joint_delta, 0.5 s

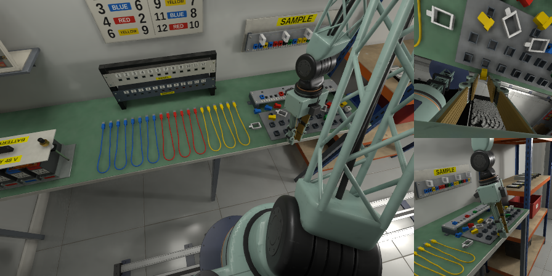R joints 29 38 137 -42 17 0, 409 -290 884, -22 -10 -97, 20 -98 6, 30. Torso joints 163. Base. Camera 48 195 1579, 53 -12 -84, -22 -98 0

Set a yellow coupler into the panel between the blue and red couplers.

R501504502479494520500 B500500500
